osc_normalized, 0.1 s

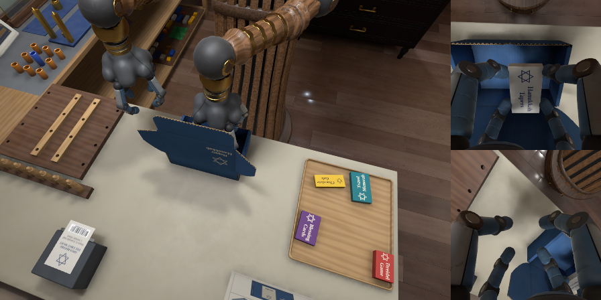R 480 -214 969, 0 0 -100, 7 100 0, 67, tips 0 -43 178, 44 0 179, 0 43 179, -43 0 179. L 508 36 922, 0 0 -100, -73 68 0, 76, tips 0 48 178, 48 -2 178, 2 -48 178, -47 1 178. Base. Camera 879 185 1555, -45 -16 -88, -31 95 -2

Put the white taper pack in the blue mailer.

[0.000, 0.000, 0.000, 0.000, 0.000, 0.000, 0.31, 0.000, 0.000, 0.000, 0.000, 0.000, 0.000, 0.000, 0.000, 0.000, 0.000, 0.000, 0.000, 0.005, -0.002, -0.130, -0.001, 0.002, -0.015, 0.37, 0.000, 0.000, 0.000, 0.000, 0.000, 0.000, 0.000, 0.000, 0.000, 0.000, 0.000, 0.000, 0.000, 0.000, 0.000]
